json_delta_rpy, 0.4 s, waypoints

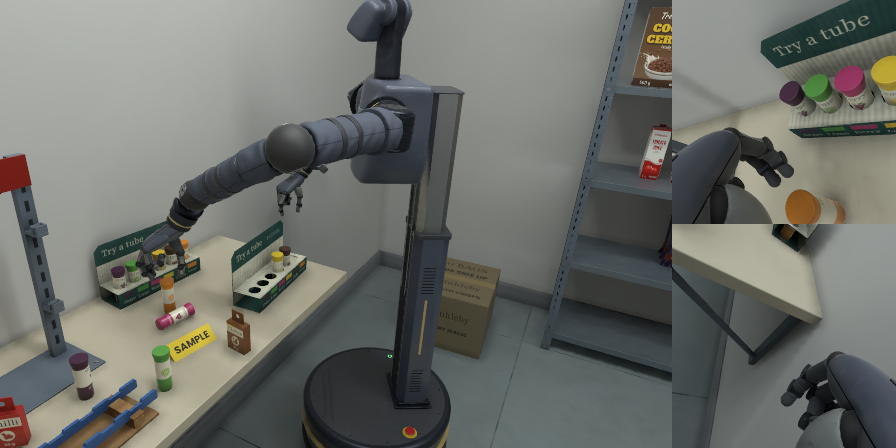R 320 -300 843, 0 0 -100, 83 56 0, 34, tips 15 13 124, 15 80 125, 7 43 75, -10 40 66, -21 39 59. L 611 297 913, -8 6 -99, -100 0 8, 53, tips 15 -12 125, 24 -81 126, 7 -80 125, -10 -40 66, -21 -39 59. Base. Camera 285 1366 1502, -8 -92 -39, -100 7 4

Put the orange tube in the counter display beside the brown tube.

{"right": {"position": {"x": 0.1, "y": 0.0, "z": -0.1}, "thumb": {"thumb_x": 0.1, "thumb_y": 0.0, "thumb_z": 0.0}, "middle": {"middle_x": 0.0, "middle_y": 0.0, "middle_z": -0.8}, "ring": {"ring_x": 0.0, "ring_y": 0.1, "ring_z": -0.4}, "little": {"little_x": 0.3, "little_y": 0.1, "little_z": -0.3}}, "left": {"position": {"x": 0.1, "y": 0.5, "z": -21.2}, "rotation": {"roll": 0.0, "pitch": -0.4, "yaw": 0.0}, "grip": 0.42, "thumb": {"thumb_x": 0.1, "thumb_y": -5.9, "thumb_z": 0.0}, "index": {"index_x": 0.0, "index_y": 9.1, "index_z": 0.0}, "middle": {"middle_x": 0.0, "middle_y": 7.9, "middle_z": 0.0}, "ring": {"ring_x": 0.0, "ring_y": -0.1, "ring_z": 0.1}, "little": {"little_x": 0.2, "little_y": 0.0, "little_z": -0.3}}, "base": {"forward": 0.1, "left": 0.0, "turn_left": 0.0}}
